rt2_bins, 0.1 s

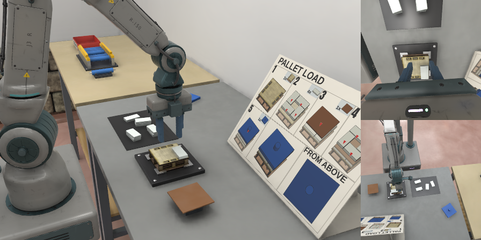R 408 -4 79, 1 1 -100, 100 3 1, 44. Base. Camera 88 -769 552, 37 81 -46, 91 -42 0

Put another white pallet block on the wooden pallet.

0 121 145 129 128 128 133 153 128 128 128
